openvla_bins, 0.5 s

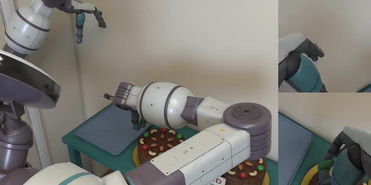R 19 139 1256, 5 83 55, 61 -46 64, 10, tips 25 36 133, 26 77 135, 9 55 82. L -209 -266 1294, 15 74 66, -63 58 -52, 119, tips 22 14 152, 30 -130 154, 6 -130 154. Camera 1726, -2 -86 -52

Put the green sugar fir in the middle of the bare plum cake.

184 161 89 128 134 133 0 128 128 128 128 128 128 128 128 128 128 128 128 128 128 128 255 128 128 128 128 128 128 128 128 128
